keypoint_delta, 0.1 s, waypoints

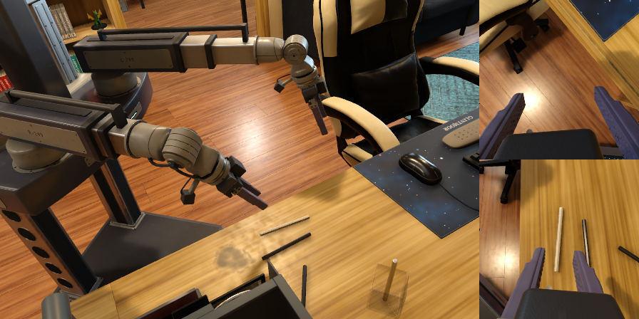R -27 592 570, 53 83 19, 34 0 -94, 32. L 175 620 887, 32 95 -7, -14 -3 -99, 80. Camera 721, -8 64 77, 99 12 0

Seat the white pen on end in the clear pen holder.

R499549500502498504505498496 L498549501504498499504498499
